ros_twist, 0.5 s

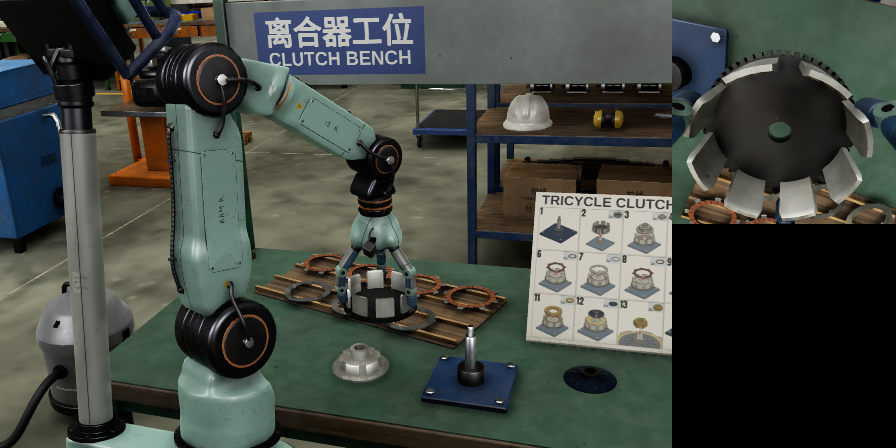R 260 -146 177, 0 2 -100, 33 94 2, 119, tips 0 -74 147, 56 34 146, -55 33 147. Base. Camera -947 -559 772, 87 35 -34, 35 -93 -7

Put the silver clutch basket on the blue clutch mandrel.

twist: {linear: {x: 0.007, y: -0.237, z: 0.001}, angular: {x: 0.00, y: 0.00, z: -0.06}}
gripper: {position: 0.104}
thumb: {thumb_x: 0.000, thumb_y: 0.000, thumb_z: 0.000}
index: {index_x: -0.002, index_y: 0.003, index_z: 0.000}
middle: {middle_x: 0.000, middle_y: 0.000, middle_z: 0.000}
cmd_vel: {linear: {x: 0.000, y: 0.000}, angular: {z: 0.000}}
